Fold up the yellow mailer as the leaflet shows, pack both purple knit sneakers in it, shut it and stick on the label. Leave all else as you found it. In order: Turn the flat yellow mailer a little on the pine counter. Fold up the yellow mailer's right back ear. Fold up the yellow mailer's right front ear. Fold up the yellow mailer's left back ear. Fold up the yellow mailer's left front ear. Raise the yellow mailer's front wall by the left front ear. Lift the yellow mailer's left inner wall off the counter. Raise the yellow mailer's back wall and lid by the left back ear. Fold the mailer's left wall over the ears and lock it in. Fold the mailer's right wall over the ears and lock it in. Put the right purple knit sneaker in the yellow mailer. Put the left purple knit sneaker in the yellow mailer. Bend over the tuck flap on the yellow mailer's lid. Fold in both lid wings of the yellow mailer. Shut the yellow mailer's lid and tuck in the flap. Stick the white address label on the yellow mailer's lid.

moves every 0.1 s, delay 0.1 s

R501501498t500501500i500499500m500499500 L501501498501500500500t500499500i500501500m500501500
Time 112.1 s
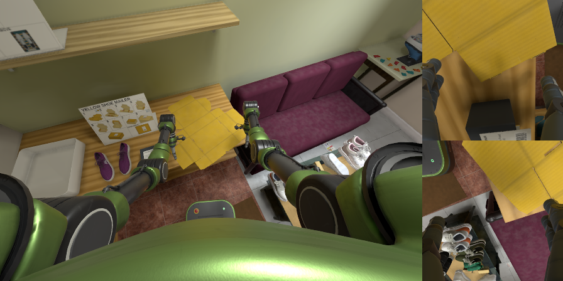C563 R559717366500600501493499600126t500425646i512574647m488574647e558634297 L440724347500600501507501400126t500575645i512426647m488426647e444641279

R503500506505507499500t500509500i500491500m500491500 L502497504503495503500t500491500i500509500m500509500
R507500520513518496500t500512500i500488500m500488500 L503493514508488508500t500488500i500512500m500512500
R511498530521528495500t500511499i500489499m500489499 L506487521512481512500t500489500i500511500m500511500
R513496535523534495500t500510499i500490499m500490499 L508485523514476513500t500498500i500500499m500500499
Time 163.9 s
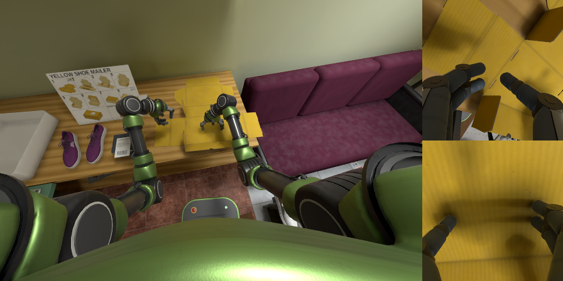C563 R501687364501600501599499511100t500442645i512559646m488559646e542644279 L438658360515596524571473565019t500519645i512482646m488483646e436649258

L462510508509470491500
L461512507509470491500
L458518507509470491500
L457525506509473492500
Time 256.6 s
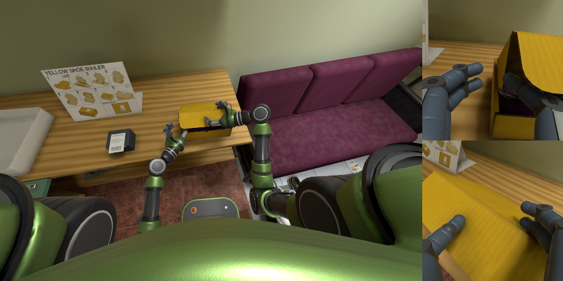C563 R502638355437544564564483575072t500454645i512545646m488543646e553652254 L451651343485520597599500515026t500522645i512479646m488479646e444647197

R505511506507497483500m500501500 L447490504487484498500
R503511502507502483500 L449495499489492507500
R500512498507507484500 L455501490490502517500
R499513495507510484500m500501500 L461506483489511524500
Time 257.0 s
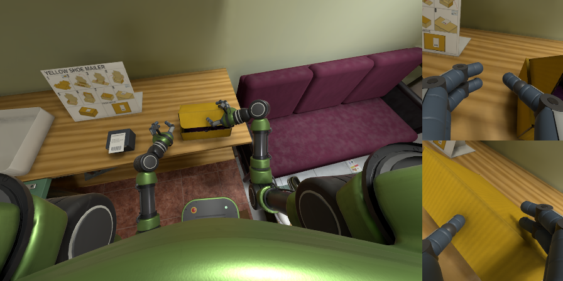C564 R503641357444550566558466574073t500454645i512545646m488543646e552652255 L434649343470533590595506529026t500522645i512479646m488479646e449649202

R498513494507512484500 L464507481487516526500
R498514494506513485500 L464509481489515526500
R498514495505514486500 L466509482492513526500
R498515496505516488500 L476507487496508518500
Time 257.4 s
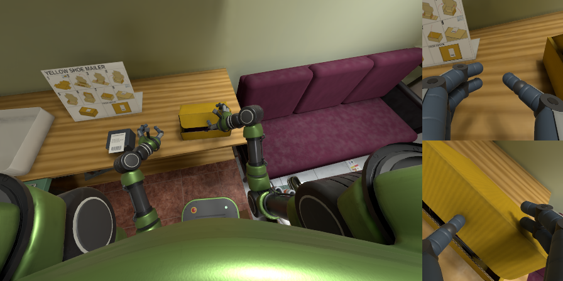C563 R503646356464553576559450563073t500454645i512545646m488544646e551653249 L421651338475536590592537511026t500522645i512479646m488479646e455650208

R498514496504516490500t500501501 L488504492498504510500
R499511496503512493500 L497502497
hold
hold
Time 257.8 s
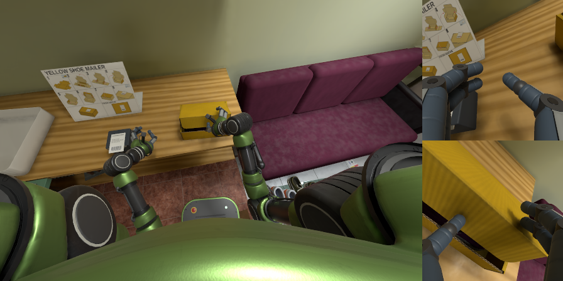C563 R503649355483553583562441551073t500454646i512545646m488545646e551653244 L417652336475535590587549505026t500522645i512479646m488479646e456650209

hold
Rt500502500
R500503499500501500500 L498501496500501501500
R499510498501505498500 L488503487497505509500
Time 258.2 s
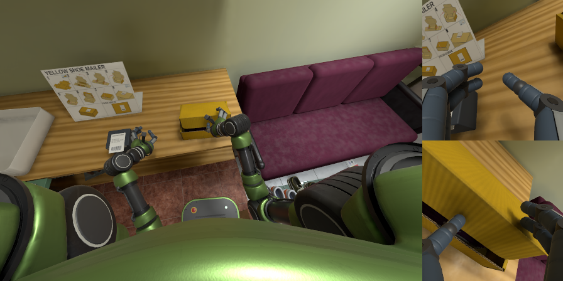C563 R503650355484553583563441550073t500454646i512545646m488545646e551653244 L417652336475535590587549505026t500522645i512479646m488479646e456650209

R499517495500510496500 L477506475494510518500
R499521493497511499500 L468508467492513526500
R500521491493510504500m500498500 L464509464492514528500
R501517492489508510500 L464509463492514529500
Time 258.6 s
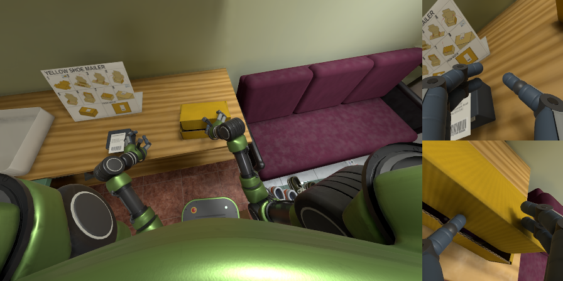C563 R503655353493556583567441545074t500455646i512545646m488546646e552653242 L408654327479536591572569490026t500522645i512479646m488479646e460650211

R501514494487507515500 L464509463492514529500
R502511496487506518500t500502499 L464509463492514529500
R502510497487506519500m500497500 L464510463492514529500
R502511498487505519500m500497500 L463511463492513529500
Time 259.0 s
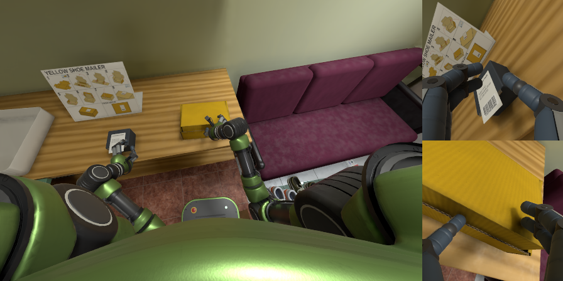C563 R503660351488566574579462548072t500455645i512545646m488545646e552653242 L396657315482537591541587473026t500522645i512479646m488479646e463650215

R501511499487505519500 L462514465493513529500
R501512500487505519500m500497500 L462523471494510524500
R501511500488505518500t500500501 L462533481495507517500
R501509500491504513500m500496501 L467536494497504509500
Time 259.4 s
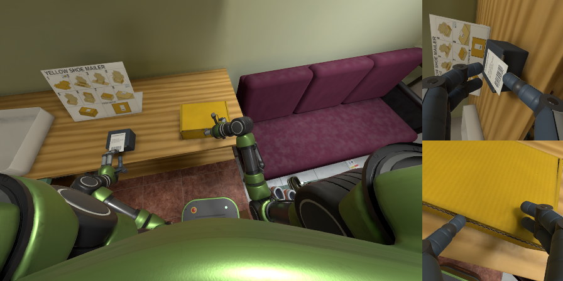C563 R503663351476573564587487547072t500456645i512545646m488545646e552653243 L383663305484538591511592464026t500522645i512479646m488479646e464651220

Rt500499500 L473532507
Rt500499500 L483521516
Rm500496500 L490511520
L495503515
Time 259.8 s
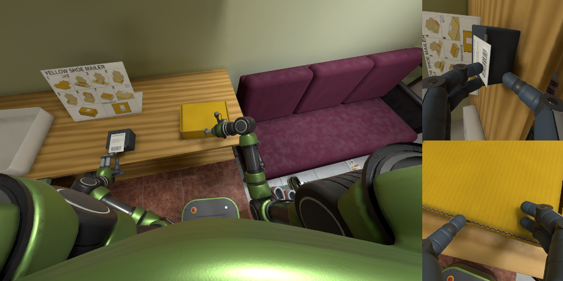C563 R503664351473574561589494545073t500455645i512545646m488544647e553653243 L376672310484538591507592462026t500522645i512479646m488479646e459652222

R500501499 L498501507
hold
Rm500498500
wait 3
Rm500499499
R499502499
Rm500500499
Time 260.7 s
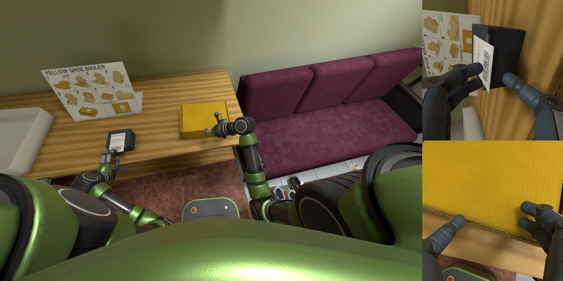C563 R503664351473574561589494546072t500455646i512545646m488542646e553653243 L375672312484539591507592462026t500522645i512479646m488479646e457652223

Rm500501500
R500501498
Rm500501501 L500501498
hold
R501496498t500508500i500491500m500491500 L499502503t500496500i500504500m500504500
R502486498t500512500i500488500m500488500 L497503514499500501500
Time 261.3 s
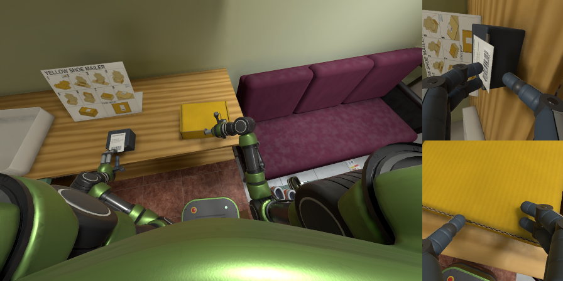C563 R503665351473574561589494546072t500455646i512545646m488543646e553653242 L375672312484539591507592462026t500522645i512479646m488479646e457652223

R504479502496501502500t500512500i500488500m500488500 L496503519t500496500i500504500m500505500
R508478511491503504500t500512500i500488500m500488500 L497502516t500496500i500504500m500505500
R512484520485505506500t500512500i500488500m500489500 L499501508t500496500i500504500m500505500
R515490526482505507500t500504499i500497499m500497499 Lt500496500i500504500m500505500
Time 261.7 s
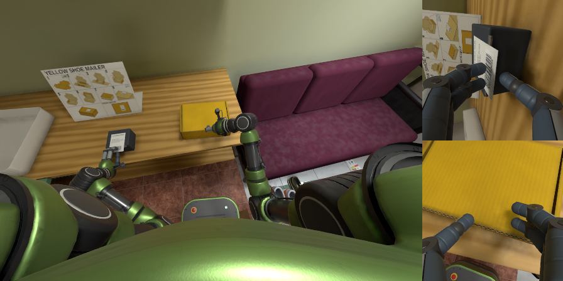C563 R504658353472577557590500544042t500470646i512530647m488529647e551653251 L374673318483539590506592461015t500517645i512484646m488485646e453653224

R516494528481505508500t500503500i500498500m500498500 Lt500496500i500504500m500505500
R516496528481505508500t500503500i500498500m500498500 L500501498t500496500i500504500m500505500
R516497528482506508500t500508498i500494499m500494499 Lt500496500i500504500m500505500
R516497528482506508500t500501500i500499500m500499500 Lt500496500i500505500m500505500
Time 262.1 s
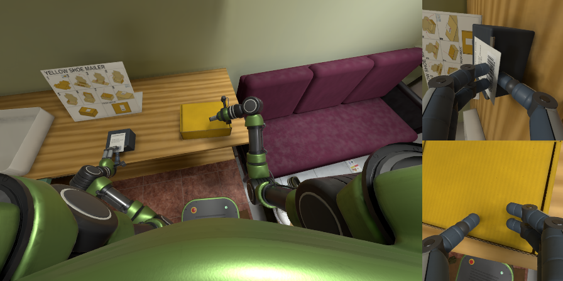C564 R509656362468586541591517537032t500476645i512525646m488524646e551649267 L374673318483539590506592461005t500512645i512489646m488491647e453653224

R516498529482506507500t500505499i500496500m500496500 Lt500495500i500505500m500501500
R516497529481506507500t500498501i500500501m500500501 Lt500495500i500505500
R516498529481506507500 L500494500t500498499i500502499m500504499
R516498528481506508500 L499481503t500494496i500505497m500508497
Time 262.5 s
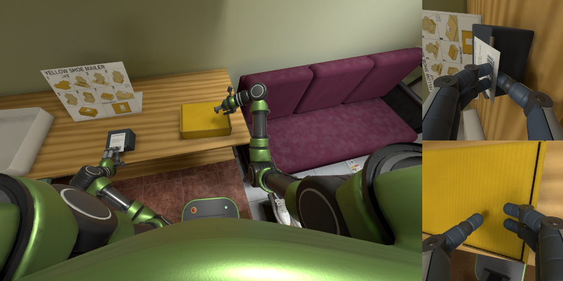C563 R514656371463589526592530526026t500479645i512522646m488521646e553645278 L374673318483539590506592461001t500509646i512492647m488491647e453653224

R516498528482505508500m500501500 L499468505t500490494i500509495m500512495
R516497528482505508500 L499461506t500489494
R513497522485505506500 L499459505
R509498513 L499459505i500508497
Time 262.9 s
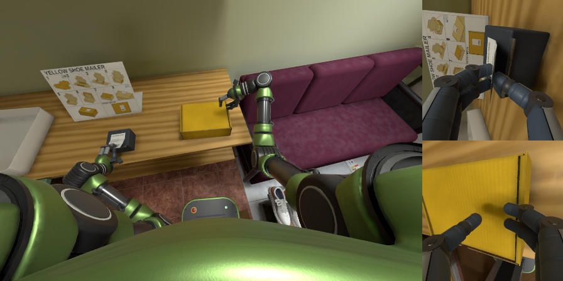C564 R519655380455589508589544512029t500477645i512523647m488522647e556637291 L374664320483539590506592461000t500507644i512493646m488494646e450653225

L506460508t500490496
L518462513
L536469519499501499500
L553481523
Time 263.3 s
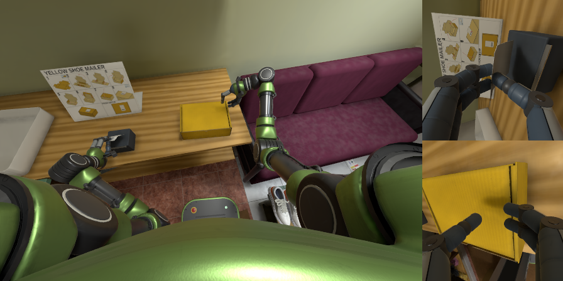C564 R521654384453588502588547506029t500477645i512523647m488523647e558633296 L377648324483540590506592461000t500507644i512494646m488494646e444653229

L565491526498502499500
L571496527
L572497527498502500500
L572497527498502500500
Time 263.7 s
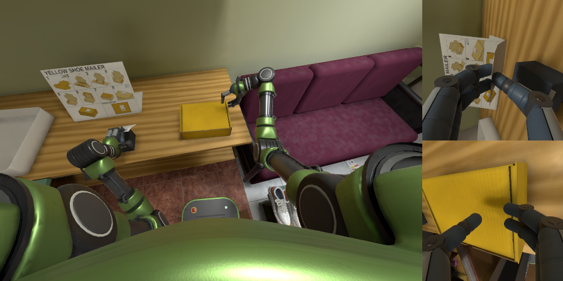C564 R521654384453588502588547506029t500477645i512523647m488523647e557633296 L399645333484542589507591459000t500507644i512494646m488494646e446653226

L572498527
L572498528498503499500
L572498528
L572498528498503499500
